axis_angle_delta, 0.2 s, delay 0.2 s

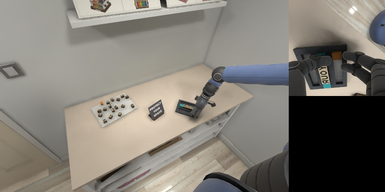R 592 -586 29, 7 12 -99, -64 76 4, 23, tips 0 -24 159, 15 22 160, -15 21 159. Camera 132 -36 812, 67 -23 -70, -32 -95 0

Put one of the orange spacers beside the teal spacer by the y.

position: -0.1 0.0 0.8; gripper: 2.4; thumb: 0.0 0.0 0.0; index: 0.0 0.1 0.0; middle: 0.0 0.1 0.0
